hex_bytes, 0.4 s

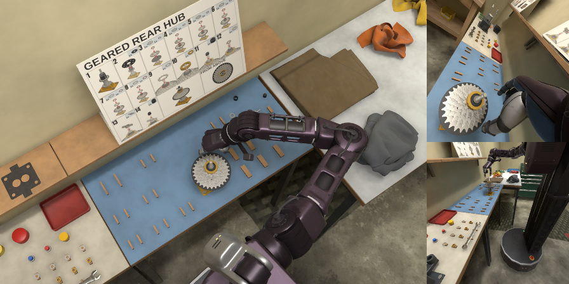R -7 1276 522, -1 100 8, -100 0 -9, 40, tips 13 3 105, 13 76 105, 5 36 63, -8 34 56, -18 33 50. Base. Camera 2256, -1 92 40, 100 1 0

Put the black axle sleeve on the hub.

48F67DAB78125B785ECB47FF88D7FF8007877FF800800800800800800800800800800800800
